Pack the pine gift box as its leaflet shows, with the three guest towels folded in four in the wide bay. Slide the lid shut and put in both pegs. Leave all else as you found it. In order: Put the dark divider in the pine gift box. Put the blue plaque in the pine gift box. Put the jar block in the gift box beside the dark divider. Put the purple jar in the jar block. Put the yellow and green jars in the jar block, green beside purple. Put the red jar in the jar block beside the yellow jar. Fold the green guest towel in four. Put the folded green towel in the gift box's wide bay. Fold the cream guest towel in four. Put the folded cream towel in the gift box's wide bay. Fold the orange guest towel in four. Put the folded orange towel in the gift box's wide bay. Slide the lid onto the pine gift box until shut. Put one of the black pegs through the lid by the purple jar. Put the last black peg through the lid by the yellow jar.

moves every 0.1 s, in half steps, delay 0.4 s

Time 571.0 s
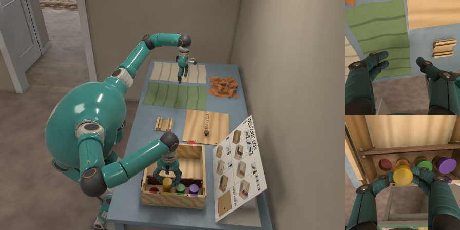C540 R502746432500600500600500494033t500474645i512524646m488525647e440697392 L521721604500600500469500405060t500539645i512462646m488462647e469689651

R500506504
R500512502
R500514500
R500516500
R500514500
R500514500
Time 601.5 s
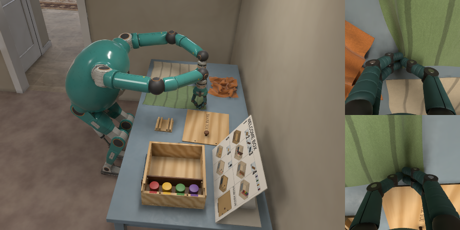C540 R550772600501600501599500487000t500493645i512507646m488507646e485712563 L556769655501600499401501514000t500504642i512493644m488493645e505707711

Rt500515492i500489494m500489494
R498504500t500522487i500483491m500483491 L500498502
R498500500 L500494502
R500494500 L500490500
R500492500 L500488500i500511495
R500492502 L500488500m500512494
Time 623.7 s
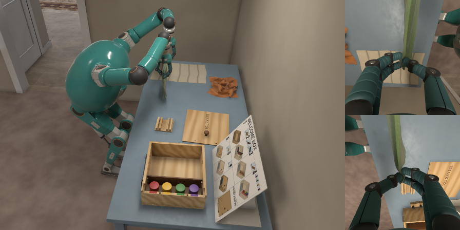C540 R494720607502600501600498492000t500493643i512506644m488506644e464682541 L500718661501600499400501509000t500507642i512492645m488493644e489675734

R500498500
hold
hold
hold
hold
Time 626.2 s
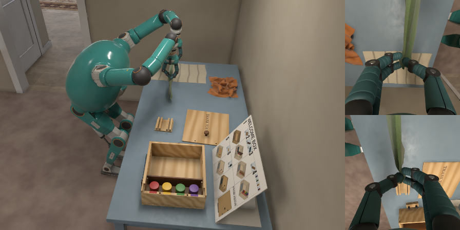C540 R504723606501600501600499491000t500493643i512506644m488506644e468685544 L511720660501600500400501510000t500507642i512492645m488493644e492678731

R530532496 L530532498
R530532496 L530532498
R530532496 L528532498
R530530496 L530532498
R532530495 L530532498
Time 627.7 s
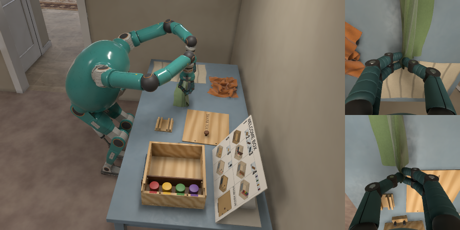C540 R530749603501600500600499491000t500493643i512506644m488506644e477699550 L536746657501600500401501510000t500507642i512492645m488493644e501692723

R530530498 L528532498
R528532496 L528532498
R528530496 L528530498
R526526498 L526526498
R522522498 L522524498
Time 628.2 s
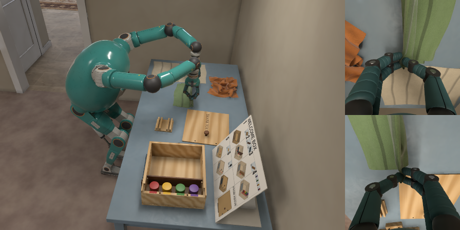C540 R538757602501600500600499491000t500493643i512506644m488506644e480703554 L544755656501600500401501510000t500507642i512492645m488493644e503697719

R518520497 L520520498
R516518497 L518518499
R514514499 L514516499
R512510499 L510512501t500486493
R508502499t500509495i500493497m500493497 L506502502t500491496i500507497m500507497
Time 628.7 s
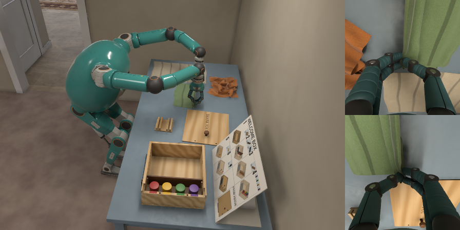C540 R545765602501600500600499491000t500493643i512506644m488506644e483707559 L551763655501600500401501510000t500507642i512492645m488493644e504702714

R504496498t500498500i500503500m500502500 L504494500t500502500i500498500m500497500
R502492498t500490503i500510502m500510502 L504492498t500509503i500492502m500491502
R502492500t500490503 L504492498t500510503i500491502m500491502
R504492502t500486503i500514502m500513502 L504492500t500513503i500488502m500489502
R504492502t500494501i500506501m500506501 L502492500t500506501i500494501m500494501
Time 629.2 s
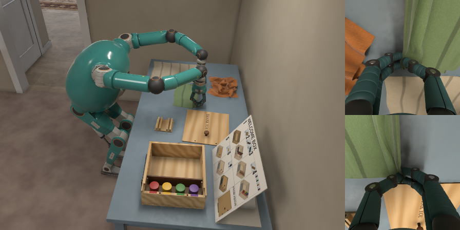C540 R549768601501600500600499491000t500493643i512506644m488506644e484709562 L555766655501600500401501510000t500508643i512492645m488493645e505704711

R504492500t500493500i500507500m500507500 L502492498t500507500i500493500m500493500
R502492500t500497500i500503500m500504500 L502492498t500503500i500497500m500497500
R502492500t500494500i500506500m500506500 L504492500t500506500i500494500m500494500
R502492500 L504492500
R504492500 L504492500
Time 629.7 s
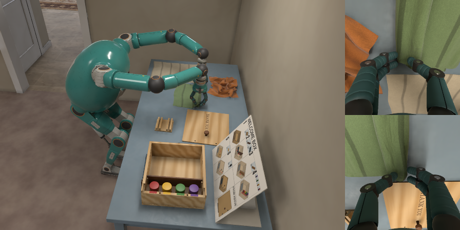C540 R549766601501600500600499491022t500480646i512519646m488518646e485709562 L556764655501600500401501510022t500520646i512481647m488481647e505704711

R504492500 L502494500
L502496500
hold
hold
hold
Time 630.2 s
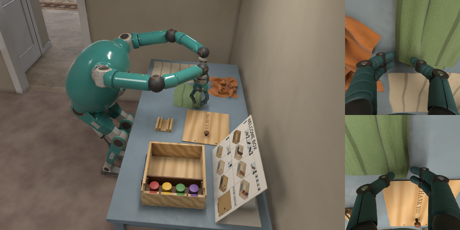C540 R550764601502600500600499491034t500474646i512525646m488525647e485708563 L557762655501600500401501510034t500526646i512475647m488475647e505703709

R492498501500496500500 L500496498500494500500
R482496501500490500500t500499500i500501500m500501500 L500492494500488500500t500502500i500499500m500498500
R472494500500482502500 L497486490500484500500
R464492501500478502500m500502500e485490469 L497480488500478500500t500503500i500497500m500497500
R456490502500472500500i500501500e483488463 L499476484500472502500
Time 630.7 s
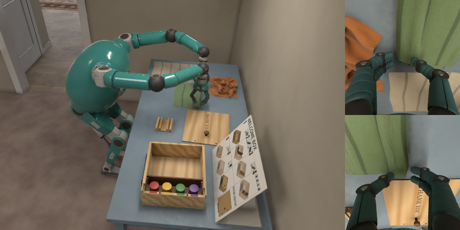C540 R550763601502600500600499491035t500473646i512525647m488525647e485707564 L557761655501600500400501510035t500527646i512474647m488475647e505703709

R450488502500468502500t500499500i500501500e479488462 L497476482500468502500
R448484502500468502500m500501500 L494478480500468500500
R448486502500468502500t500498500i500502500m500501500 L489488483502468500500
R448490502500466502500m500501500 L485498483502466500500
R448488504500466502500m500502500 L483500483500466500500
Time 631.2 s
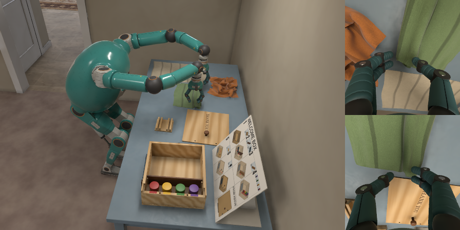C540 R541761602501600500599499512037t500473646i512526647m488527647e482706556 L556756651500600500401500489041t500529646i512472647m488472647e505701706

R450488506500468502500i500501500 L483502483500468500500
R453490510500468502500m500501500 L483500483500468500500
R460494521500466502500 L480500482500466502500
R469498533500466500500e502494506 L480502482502466502500
R475500540500468500500e509492517 L483504483502468500500
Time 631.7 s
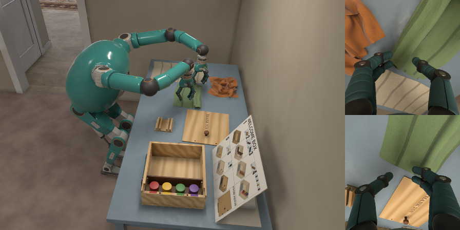C540 R526757603501600501591499542041t500471646i512528647m488528647e476703547 L553754647500600500409500459041t500530646i512471647m488471647e504698703

R479502544500468500500 L483502483500468500500e497488492
R480504546500466500500 L481502484500466500500e498490494
R480500548500466498500 L480498482500466500500e498492494
R480502546500468500500 L481504484502466500500
R480502546500468500500 L483502483502468500500
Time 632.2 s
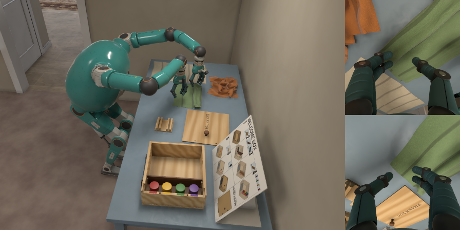C540 R517756610500600501573499568041t500471646i512529647m488529647e476702547 L548755642499600501426500433041t500530646i512471647m488471647e504697702

R480504546500466500500 L482502481500468500500
R480504546500466498500 L482502481500466500500
R480502546500468498500 L481502484500466500500
R481502544500468500500 L481500484500468500500
R483502539500472500500 L485500485500472500500
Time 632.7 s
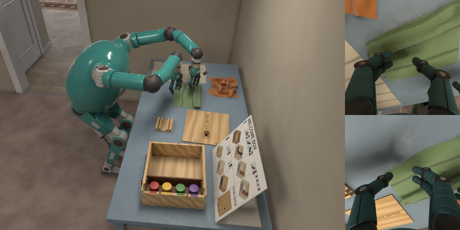C540 R511757623501600501548499588041t500471646i512529647m488529647e480702553 L542755637499600501451501413041t500530646i512471647m488471647e503695700

R485502533500476500500 L487502487500476500500
R488502525500482500500 L489502491500482502500
R493500517502488500500 L494500495500488502500
R497500508 L498500496500494500500
R498500502500498500500
